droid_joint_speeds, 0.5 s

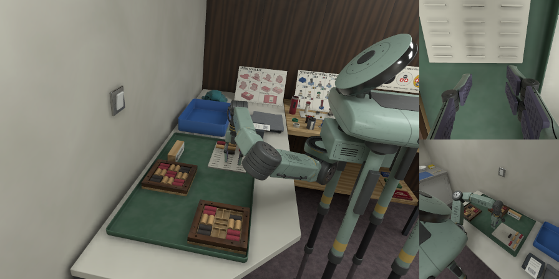R joints -51 110 72 125 63 93 12, 566 -104 81, 0 1 -100, -100 0 0, 50. Torso joints 546. Base. Camera 515 989 741, 13 -88 -46, -98 -18 6

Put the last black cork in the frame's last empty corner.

[0.81, -0.02, 0.19, -0.45, 0.14, 0.04, -0.33, 0.58, 0.002, 0.000, 0.000, 0.000]
